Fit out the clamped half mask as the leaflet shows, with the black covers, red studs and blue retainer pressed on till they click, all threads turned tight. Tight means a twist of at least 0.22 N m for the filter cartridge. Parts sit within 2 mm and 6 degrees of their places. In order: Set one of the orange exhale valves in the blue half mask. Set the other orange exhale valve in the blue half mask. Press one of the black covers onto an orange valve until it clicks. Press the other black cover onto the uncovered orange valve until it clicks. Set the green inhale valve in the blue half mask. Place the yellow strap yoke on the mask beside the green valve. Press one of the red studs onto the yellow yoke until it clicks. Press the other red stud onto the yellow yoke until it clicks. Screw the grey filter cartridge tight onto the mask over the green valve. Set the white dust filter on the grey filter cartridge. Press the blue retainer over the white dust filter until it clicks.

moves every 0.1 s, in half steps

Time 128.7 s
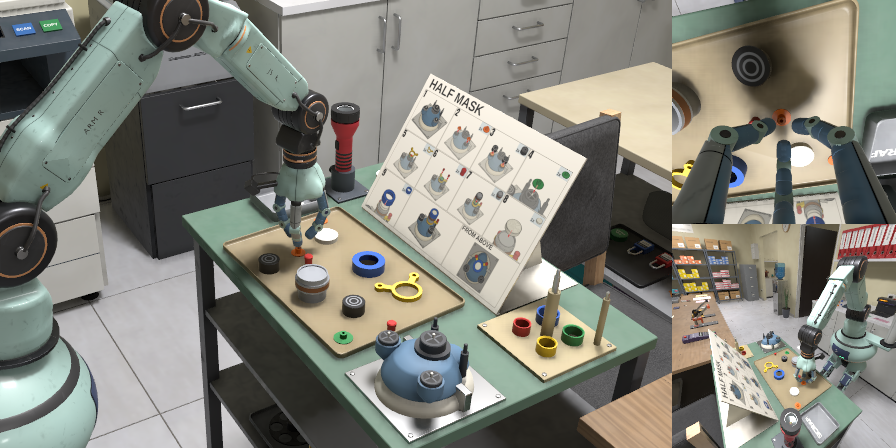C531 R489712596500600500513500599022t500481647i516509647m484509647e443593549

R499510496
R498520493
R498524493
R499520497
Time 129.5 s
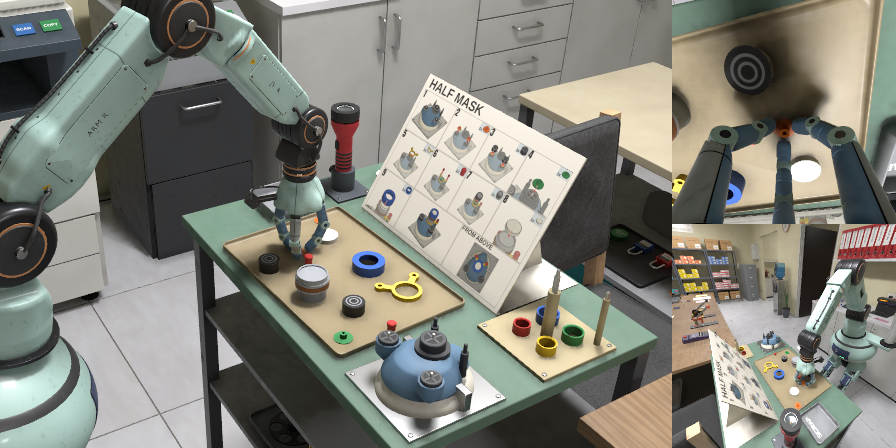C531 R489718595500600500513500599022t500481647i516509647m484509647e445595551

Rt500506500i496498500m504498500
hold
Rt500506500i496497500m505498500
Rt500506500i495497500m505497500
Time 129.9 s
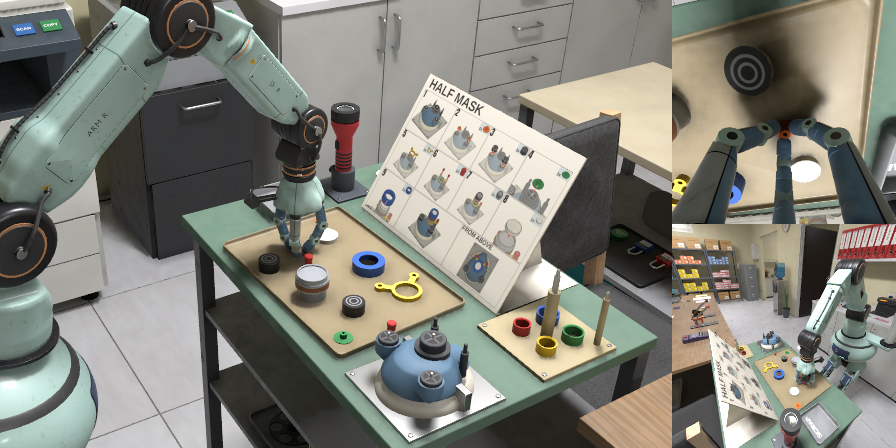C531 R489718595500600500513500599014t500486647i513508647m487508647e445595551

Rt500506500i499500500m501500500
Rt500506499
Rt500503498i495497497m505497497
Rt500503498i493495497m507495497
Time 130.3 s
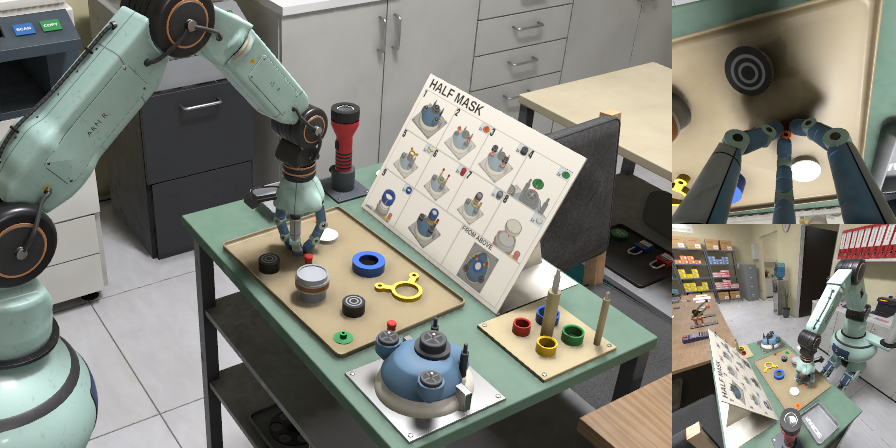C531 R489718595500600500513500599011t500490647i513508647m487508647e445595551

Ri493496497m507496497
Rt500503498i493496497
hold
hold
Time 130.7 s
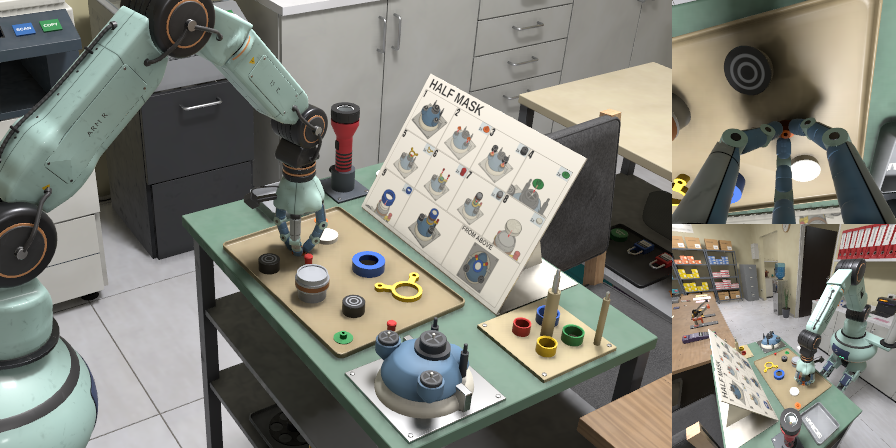C531 R489718595500600500513500599011t500489647i513507647m487507647e445595551

R500486500
R501470496501500496500
R507454481508500488500
R513448462516498480500
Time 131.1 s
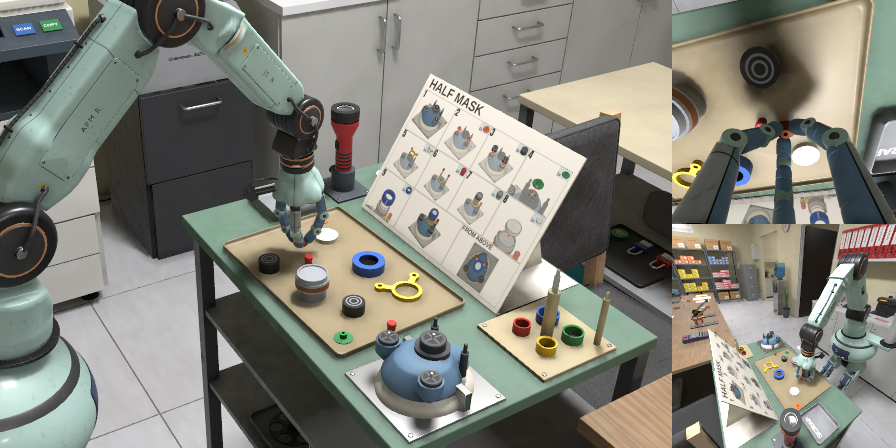C531 R490712594504600503513497599011t500489647i513507648m487507647e442590547

R521448442520498475500
R527456429518498473500
R533462418515496471500
R536464411510494472500
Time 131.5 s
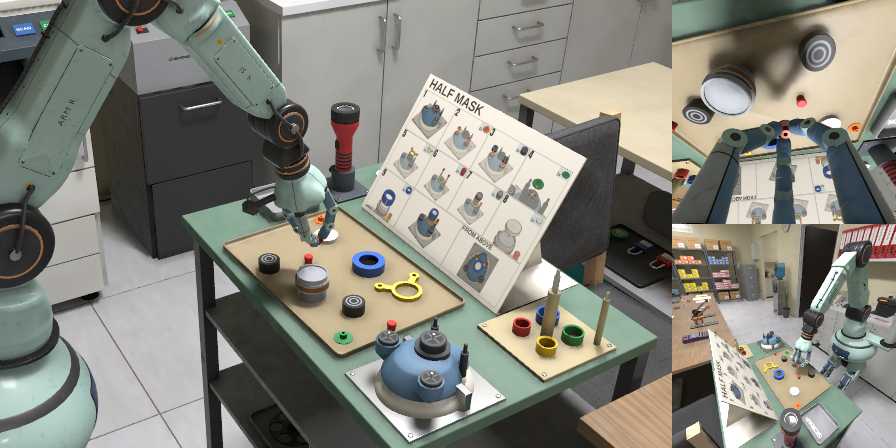C531 R497701577526595518507479598011t500489647i513507648m487507647e434578534

R537468407504496476500
R540474406497496484500
R543476405491496488500
R542478407488496492500
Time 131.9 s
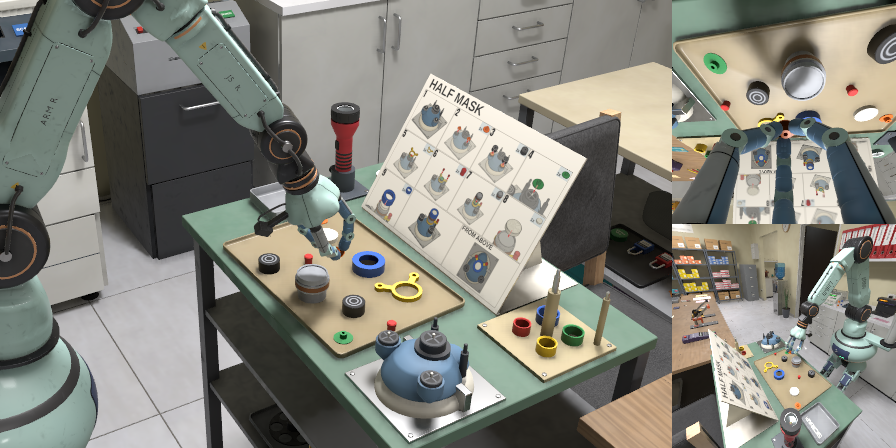C531 R506695557536592518501481598011t500489647i513507648m487507647e430573524

R543482403486496497500
R544484401487498502500
R544486405484498509500
R544490405483496517500
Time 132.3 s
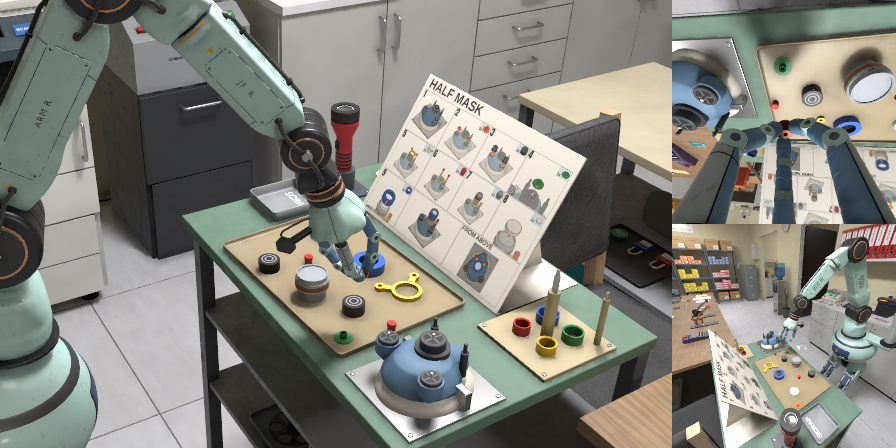C531 R514692539534594511499489599011t500489647i513507648m487507647e432573518

R546492406485496524500
R544496412487496531500
R540500419489496532500
R534504429491498531500
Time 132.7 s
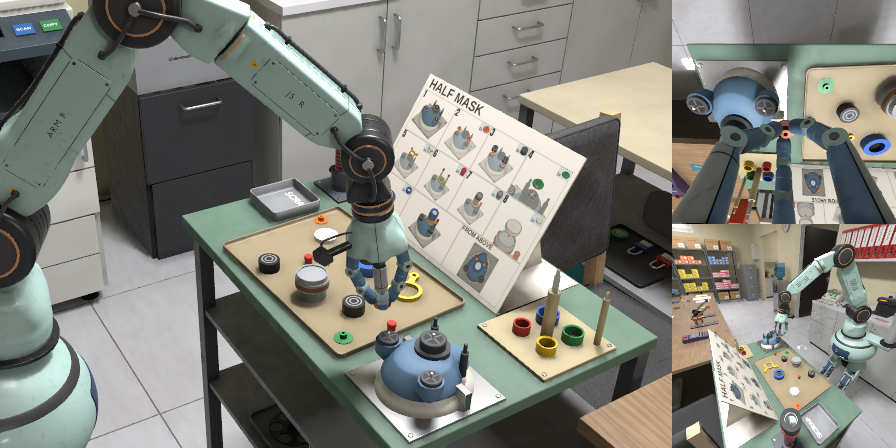C531 R523691517510599502497498600011t500489647i513507648m487507647e443579514

R525510449494500523500
R518514468496500516500
R507510486
R501504496499500502500
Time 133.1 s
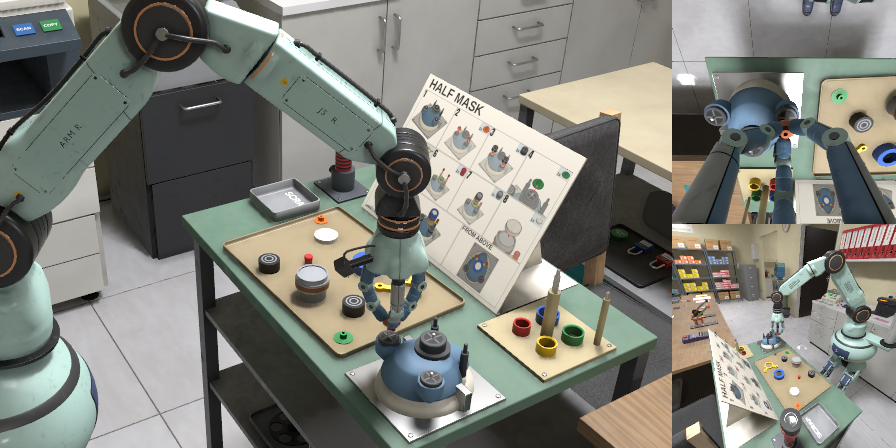C531 R526693511500600500497500600011t500489647i513507648m487507647e452585512

hold
hold
R500508500508500503500
R500516500513500505500
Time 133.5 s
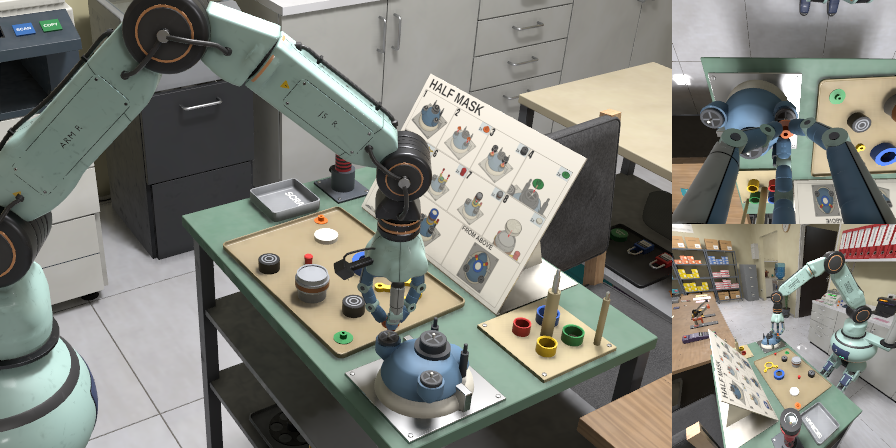C531 R526693512499600502497498600011t500489647i513507648m487507647e453586511

R500520500510500501500
R499520502
R497518501502500501500
R500516500
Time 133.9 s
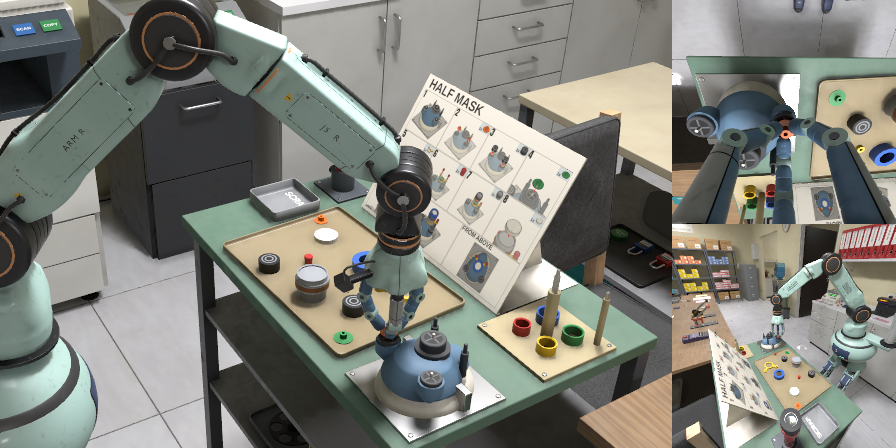C531 R526698512498600507497493600011t500489647i513507648m487507647e455587510

R501512498
R500508500
R500506500
hold
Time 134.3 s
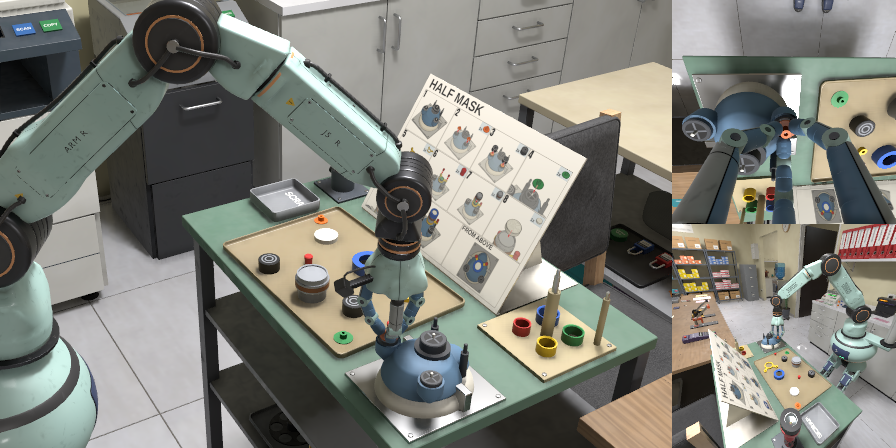C531 R526700512498600507497493600011t500489646i514507648m487507647e456588510

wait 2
Rt500500499i496498497m504498497
Rt500495500i500501499m499500499
Rt500492500i503502499m496502499
Rt500491501i503503500m496503500
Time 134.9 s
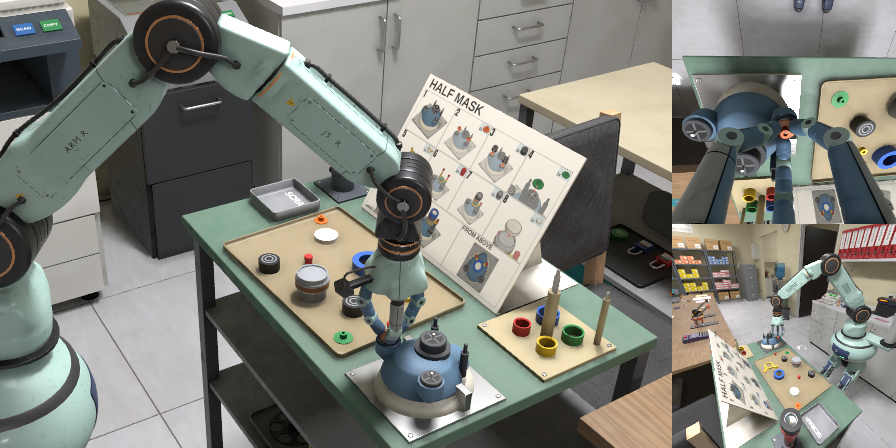C531 R526700512498600507497493600015t500486646i514508647m486507646e456588510

hold
Rt500498500
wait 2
R499500502
R501498504
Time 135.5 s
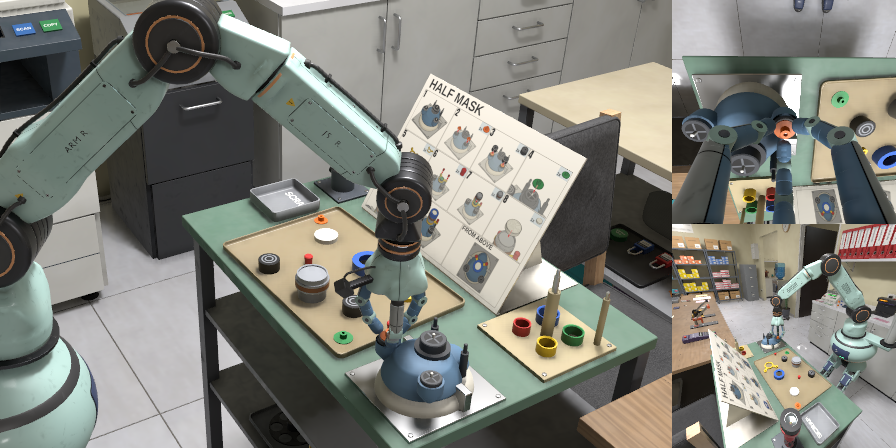C531 R526700512498600507497493600023t500480646i517510647m483510647e456588510

hold
R499500502
hold
hold
R500486500
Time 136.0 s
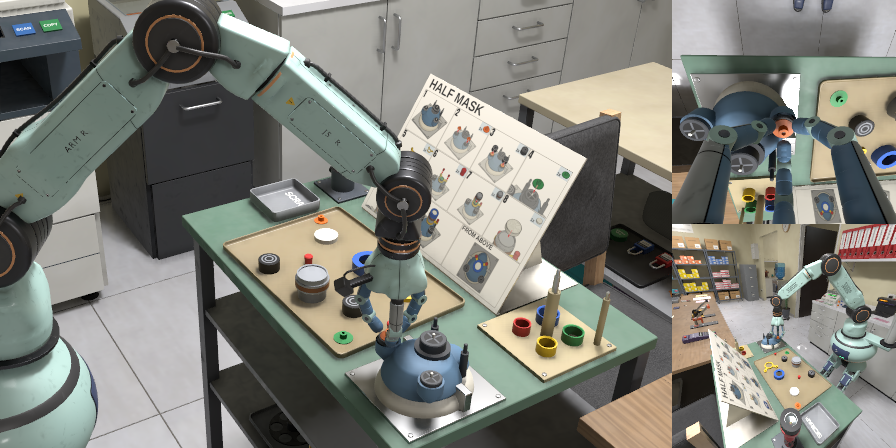C531 R526700512498600507497493600023t500480646i517510647m483510647e456588510

R499470504501500498500
R493468525500498489500
R486474552501494479500
R479484575504492472500
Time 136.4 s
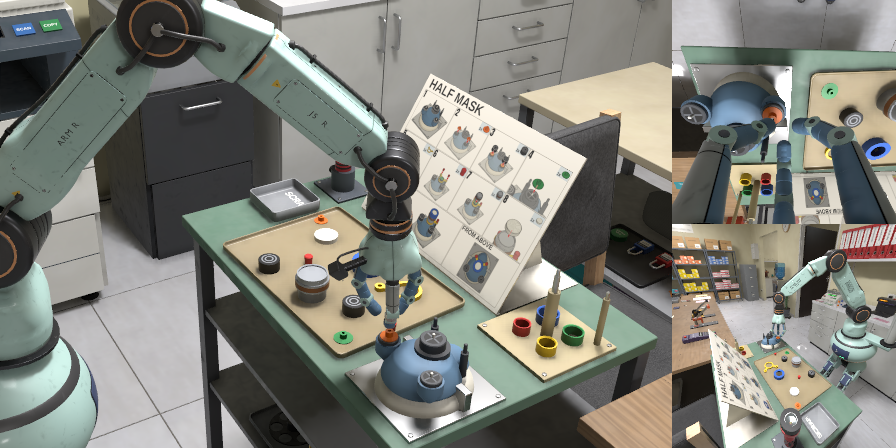C531 R525694518506600508494493600023t500480646i517510647m483510647e449583513

R476492585505492468500
R473498592507490469500
R471500598509486469500
R473502599509484476500
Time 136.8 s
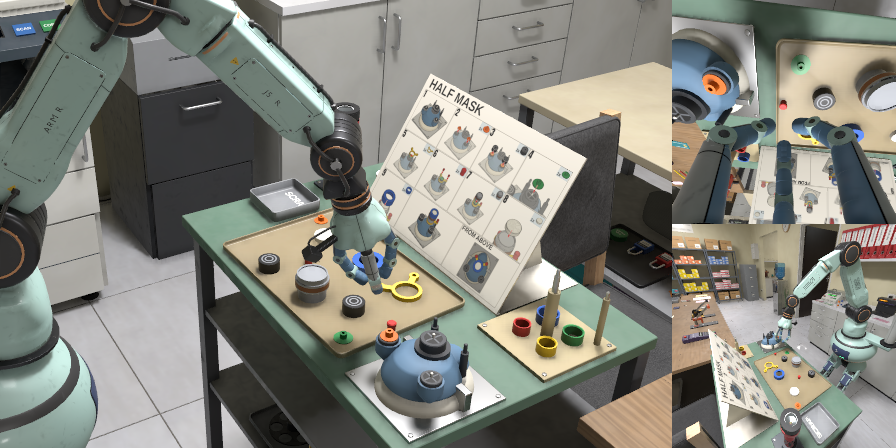C531 R520693538528595513484491598023t500480646i517510647m483510647e438576518

R475506599507484481500
R475506599505484487500
R474508601503482492500
R476508604501480496500
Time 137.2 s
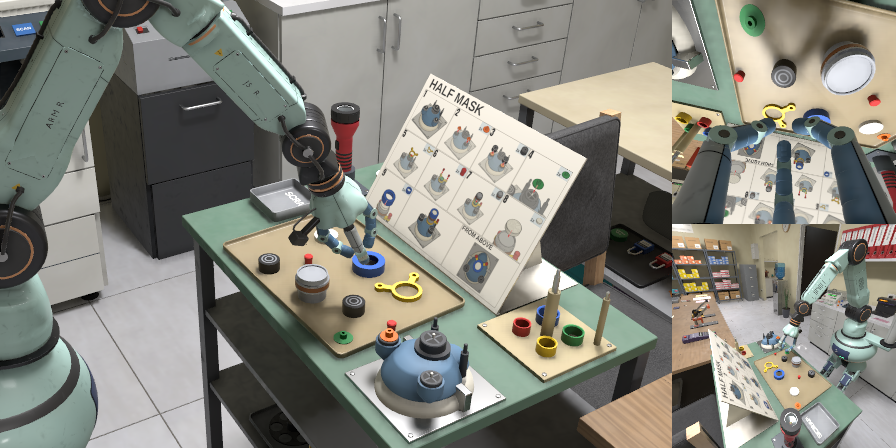C531 R515694557536591520473490596023t500480646i517510647m483510647e435576524

R476510602501480498500
R476510602500480500500
R476512602499482502500
R477514600496482505500
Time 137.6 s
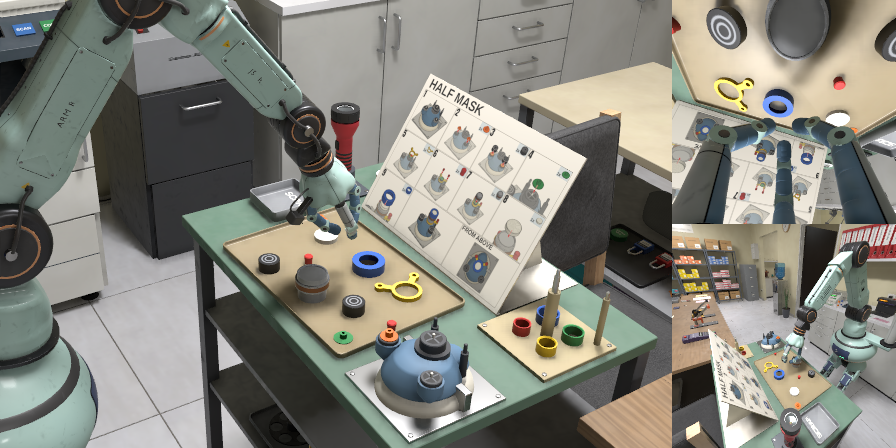C531 R510696579534591524459491591023t500480646i517510647m483510647e436579532

R477516600493482508500
R476518602488482515500
R476518602485484518500
R479522599482486521500
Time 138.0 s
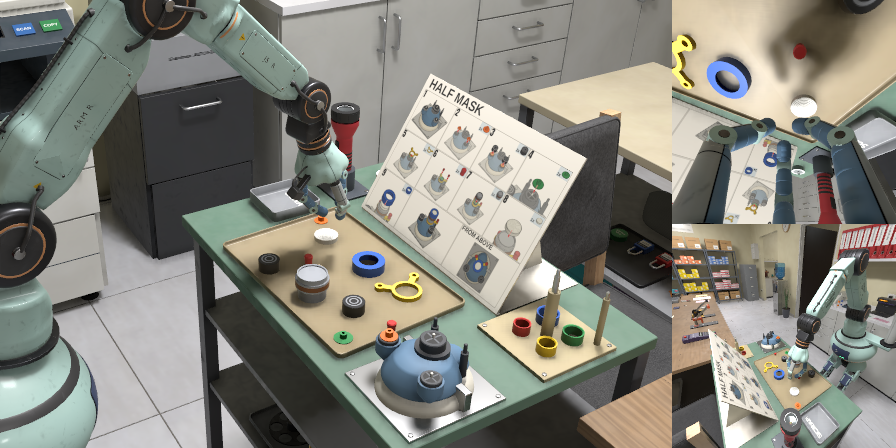C531 R504700601523595521448494585023t500480646i517510647m483510647e440587544

R482524593479486522500
R483528583479490522500
R486530569481492519500
R490530545485494514500
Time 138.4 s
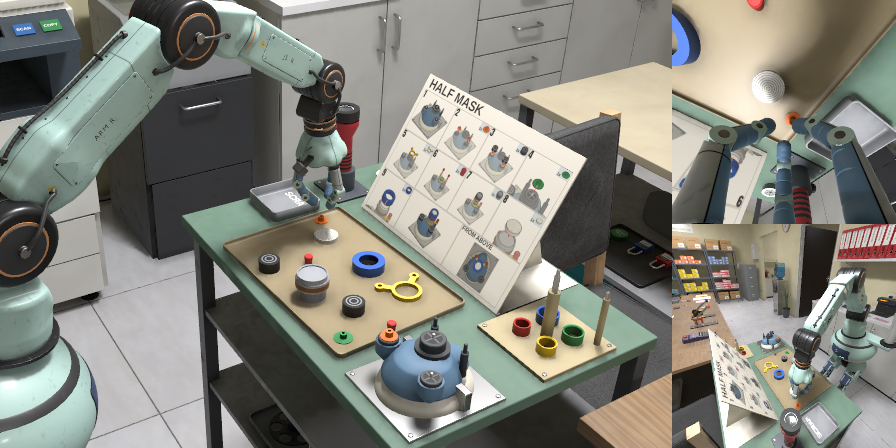C531 R500706621504600504441499581023t500480646i517510647m483510647e446605560

R493528525490496509500
R498518512
hold
hold
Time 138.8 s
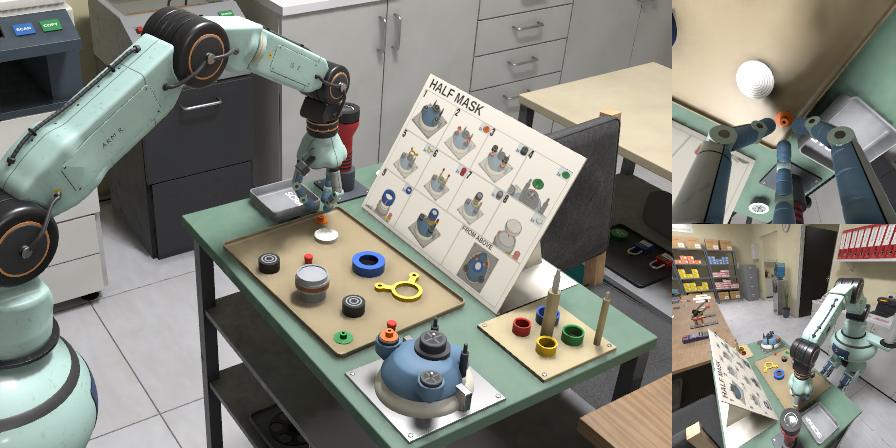C531 R499710625500600500439500580023t500480646i517510647m483510647e448612564

hold
R503506499
R504514499
R503520499
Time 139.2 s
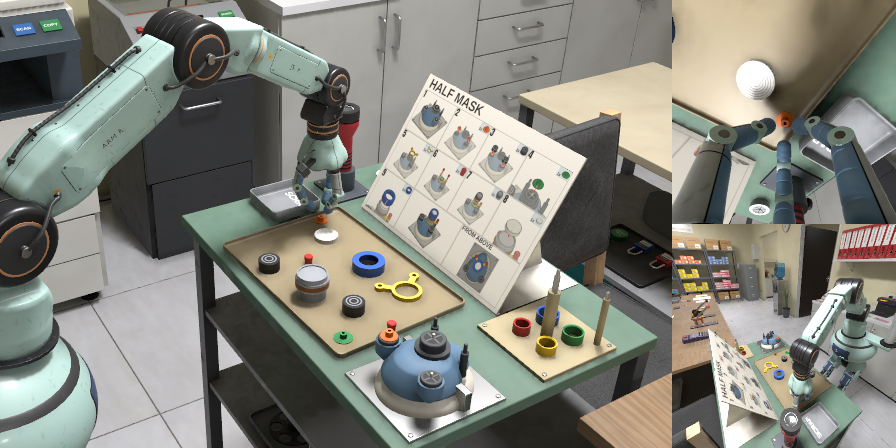C531 R499711624500600500440500580023t500480646i517510647m483510647e448613564

R500522500
R500522500
R500518500
R500514500
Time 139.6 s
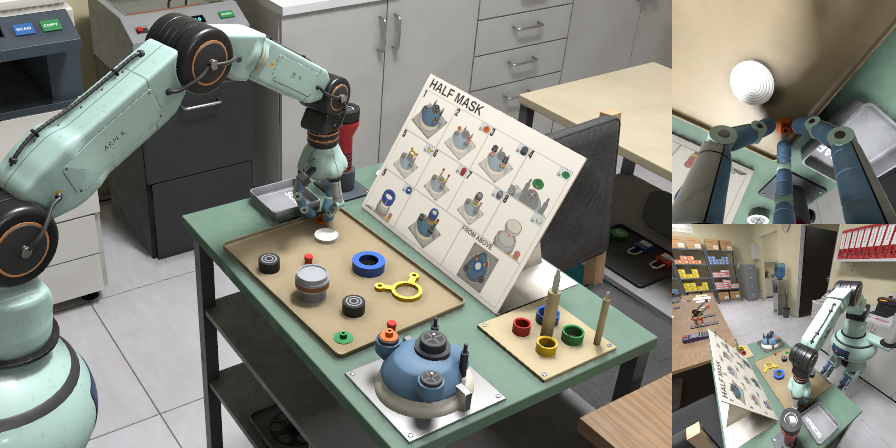C531 R499716624500600500440500580023t500480646i517510647m483510647e449615565

R500512500
R500508500
hold
hold
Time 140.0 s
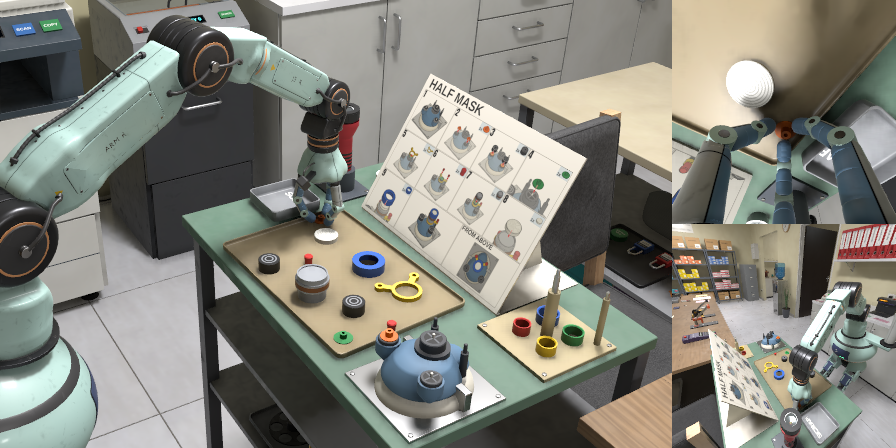C531 R499718624500600500440500580023t500480646i517510647m483510647e449616565

Rt500505500i495497500m505497500
hold
Rt500505500i495497499
Rt500505500i495497499m505497499
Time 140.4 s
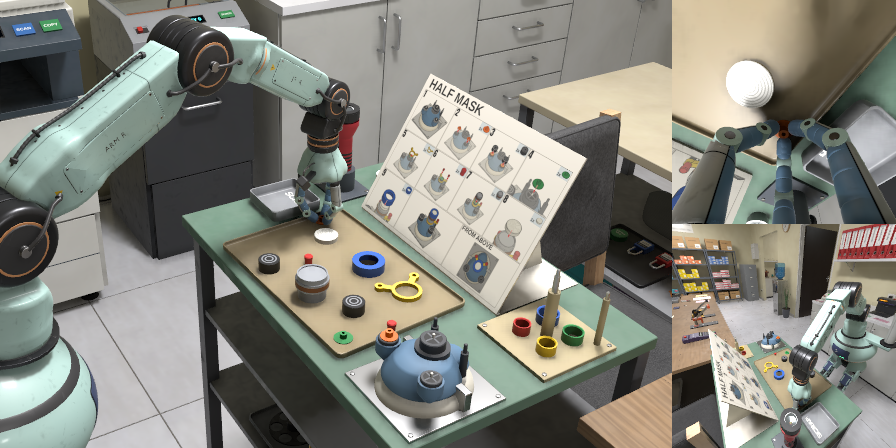C531 R499717624500600500440500580013t500486646i512507647m487507647e449615565

Rt500505500i495497500m505497500
Rt500501500i499499500m501499500
Rt500503498i496497497m505497497
hold
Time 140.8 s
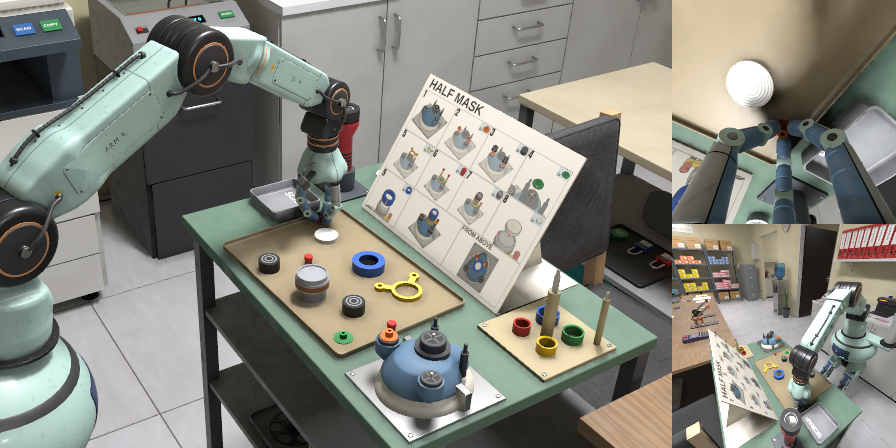C531 R499717624500600500440500580011t500487647i511507647m488507647e449615565

hold
hold
R501484498
R502466494503502499500
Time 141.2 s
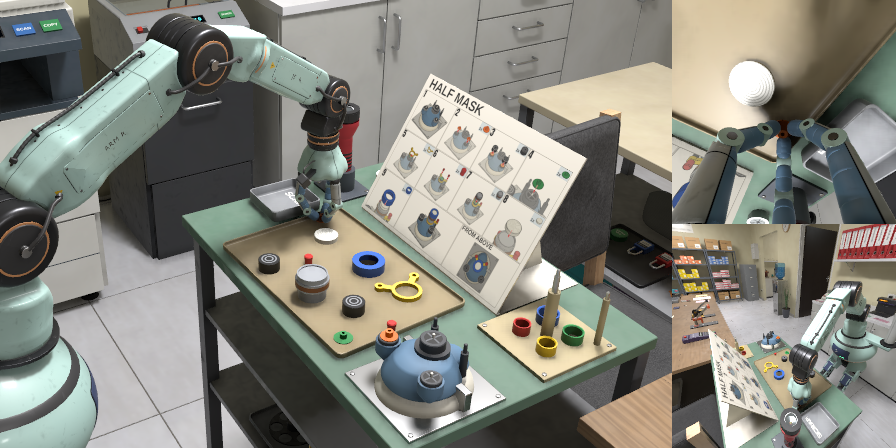C531 R499715624500600500440500580011t500487647i512507647m488507647e449615565

R508454473509504493500
R515450446516504485500
R520454420520506480500
R526458403521510478500
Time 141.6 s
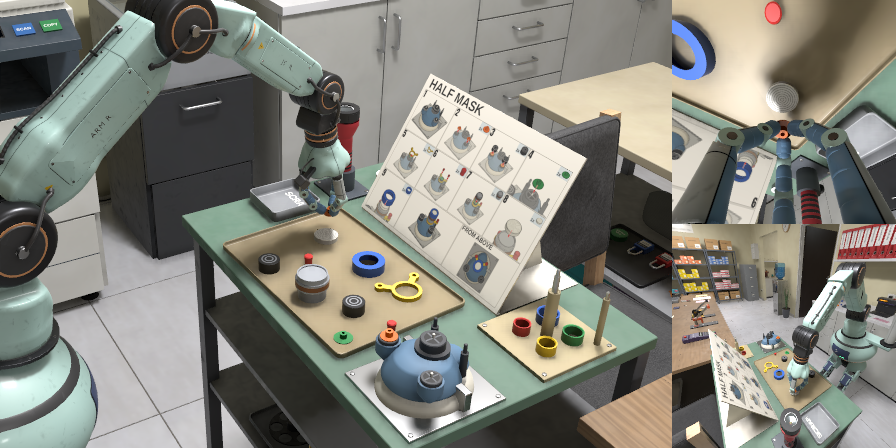C531 R503705611513598513443497582011t500487647i512507647m488507647e445598554

R528466398518512479500
R529472396516514478500
R528476393511514481500
R528478391508516484500
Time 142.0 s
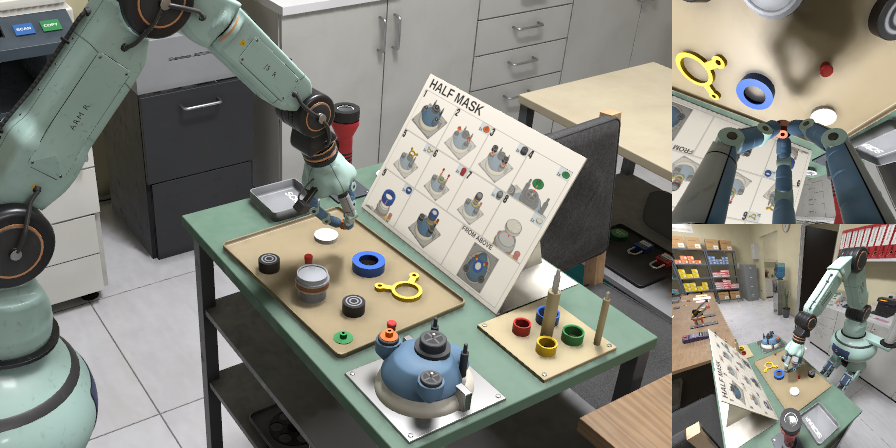C531 R510699588529593522451495587011t500487647i512507647m488507647e440584538

R530480394505516487500
R531482396503516491500
R533484397500518494500
R534484393497518497500
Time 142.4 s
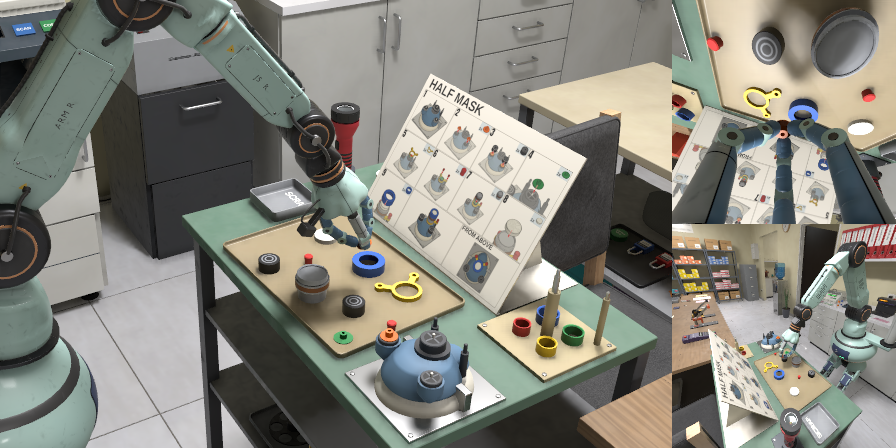C531 R517695566538590519462496592011t500487647i512507647m488507647e437578528

R532486393496518499500
R532488393496518501500
R532490393495518502500
R533490391494518504500
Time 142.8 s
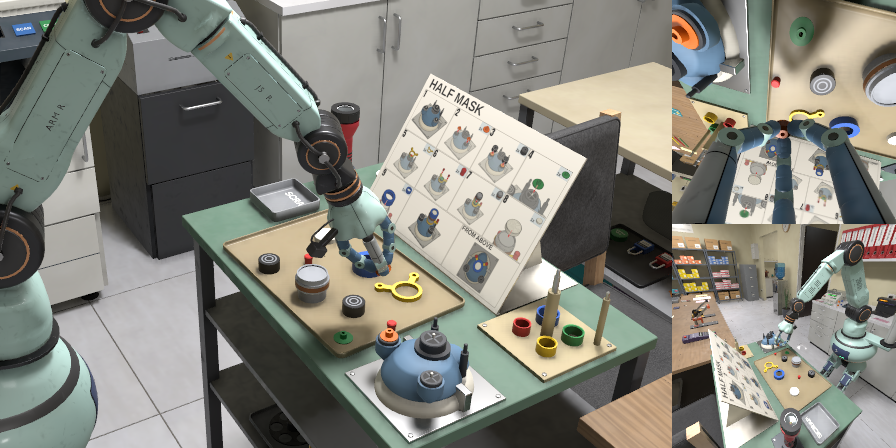C531 R524693543539591512474498597011t500487647i512507647m488507647e438576521

R533490391493516508500
R533492391493516514500
R535494391493516519500
R537494392492516523500
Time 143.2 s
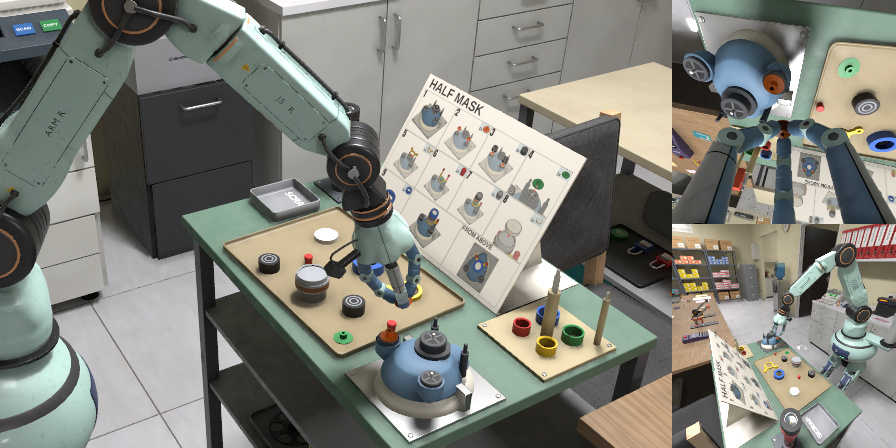C531 R531691519529596504486500599011t500487647i512507647m488507647e442578515

R536496394492514527500
R535498396496512530500
R532502403498510529500
R526508420498506525500
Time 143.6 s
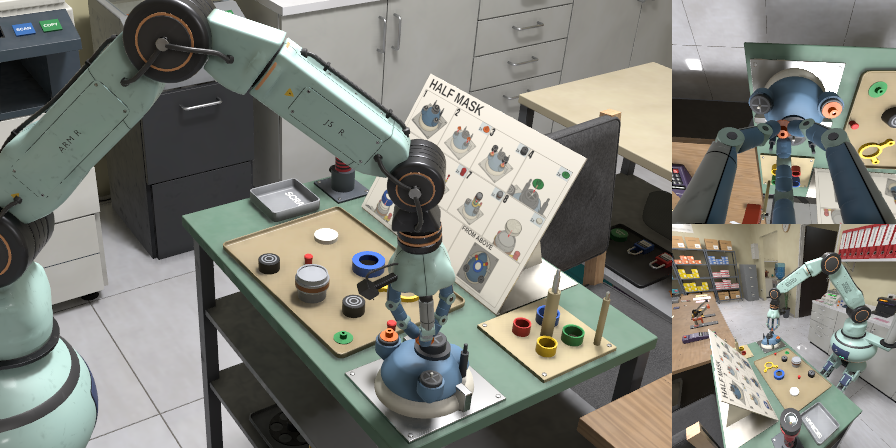C531 R537691497508600501494500600011t500487647i512506647m488507647e454587507

R520512439500504519500
R512512462500504513500
R505508480
R502504494499500502500
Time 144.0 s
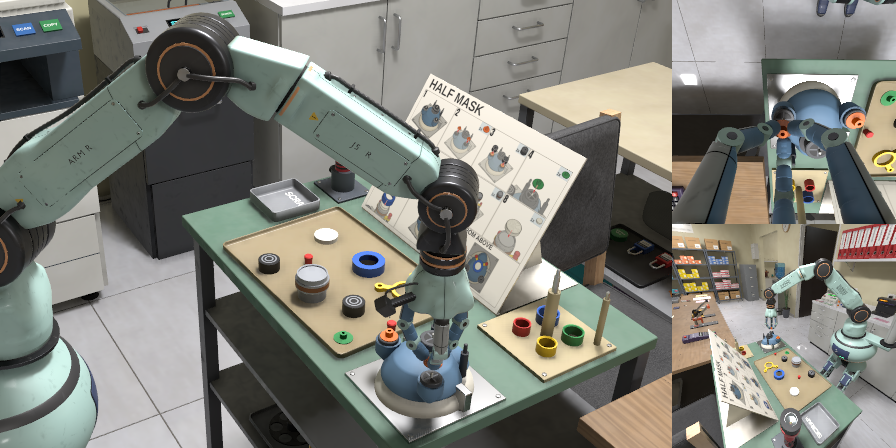C531 R539693490500600500496500600011t500487647i512506647m488507647e461594502

hold
hold
R501508503503500497500
R501516504508500494500
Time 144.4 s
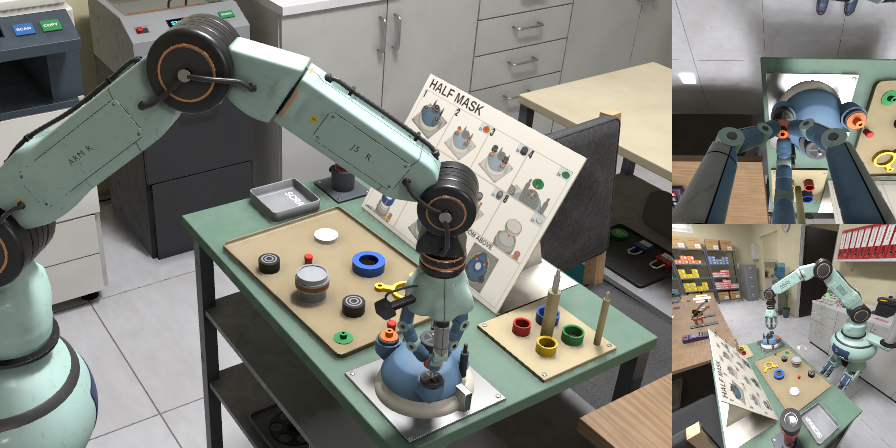C531 R539694490501600502496498600011t500487647i512506647m488507647e462594502

R499518502
R500518500
R500518500
R500516500
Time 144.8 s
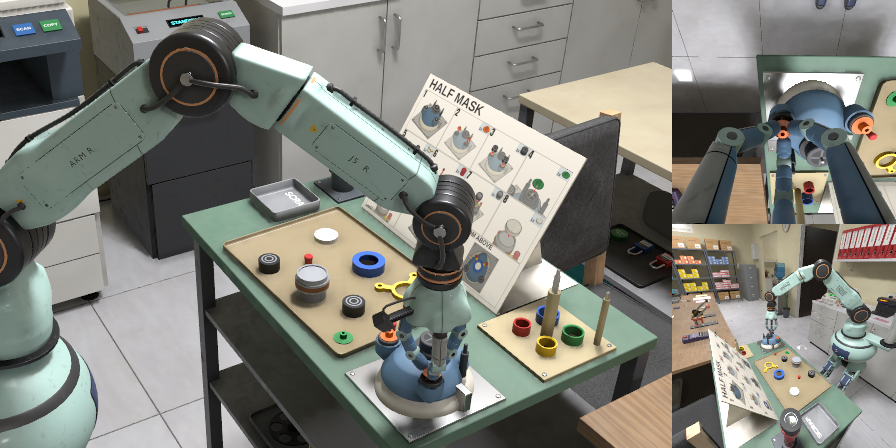C531 R539698490502600504496496600011t500487647i512506647m488507647e463595501

R500512500
R500510500
hold
hold
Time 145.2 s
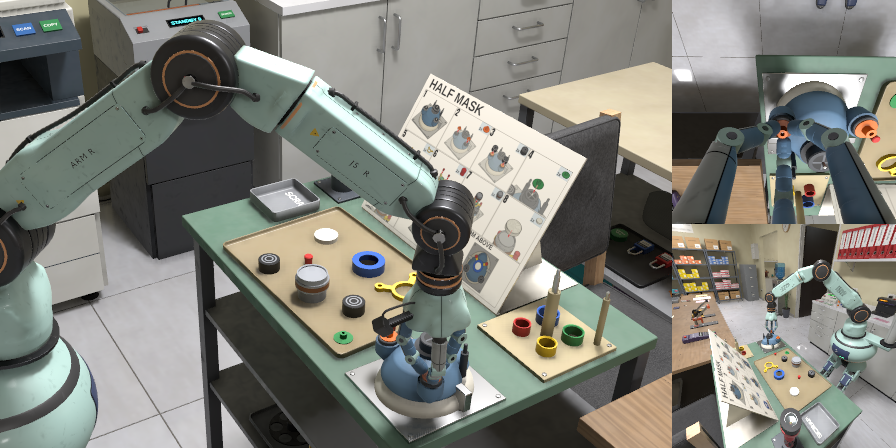C531 R539700490502600504496496600011t500486647i512506647m488507647e463596501

hold
Rt500502499i496498498m504498498
Rt500499500i500500499m501500499
Rt500496500i504503500m497502499
Rt500494500i505503500m495503500
Ri505503500m495503500
